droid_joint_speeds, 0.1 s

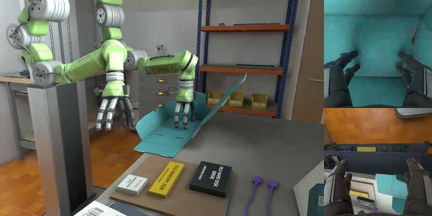R joints -2 -49 72 90 33 -131 -44, 384 -247 917, 15 -24 -96, 4 97 -24, 126, tips 19 -74 147, 18 74 147, -18 74 147, -18 -74 147. L joints -20 9 54 35 41 -120 -29, 549 24 867, 1 -1 -100, 0 100 -1, 90, tips 19 53 147, 18 -53 146, -18 -53 147, -18 54 146. Torso joints 737. Base. Camera 806 -889 1189, -36 89 -27, 93 37 1

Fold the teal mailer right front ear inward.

[0.00, 0.00, 0.00, 0.00, 0.00, 0.00, 0.00, 0.00, 0.000, 0.000, 0.000, 0.000, 0.000, 0.000, 0.000, 0.000, 0.000, 0.000, 0.000, 0.000, 0.00, 0.00, 0.00, 0.00, 0.00, 0.00, 0.00, 0.28, 0.000, 0.000, 0.000, 0.000, 0.000, 0.000, 0.000, 0.000, 0.000, 0.000, -0.011, 0.000, 0.000, 0.000, 0.000, 0.00]
